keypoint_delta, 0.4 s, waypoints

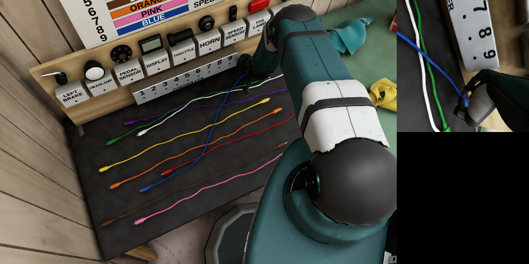R 173 970 749, 39 88 27, -57 0 82, 0, tips 18 35 106, 18 57 108, 7 44 65. Base. Camera 990, -4 90 44, 100 4 0

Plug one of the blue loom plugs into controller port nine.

R500495500501500500501501500t501507496i502492495m500501498 B500500500
